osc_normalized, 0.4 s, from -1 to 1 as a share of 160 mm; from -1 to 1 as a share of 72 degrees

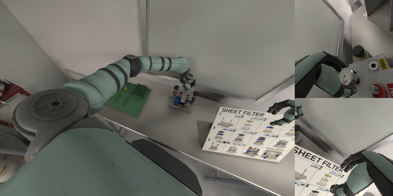R 443 -270 336, 0 -1 -100, 100 1 0, 43, tips 12 12 104, 18 67 105, 3 67 106. L 608 59 168, 1 1 -100, -65 76 0, 39, tips 12 -14 104, 18 -67 106, 3 -66 105. Base. Head 33 54. Camera 58 38 674, 50 32 -81, 54 -84 0

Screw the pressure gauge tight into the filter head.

[-0.001, 0.004, 0.001, 0.000, 0.000, 0.000, -0.06, 0.000, 0.000, 0.000, 0.000, 0.000, 0.000, 0.000, 0.000, 0.000, -0.002, -0.006, -0.004, 0.001, 0.003, 0.576, -0.31, 0.007, 0.033, 0.000, 0.001, -0.039, 0.000, -0.003, -0.045, 0.002, 0.000, 0.000, 0.000, 0.000, 0.000]
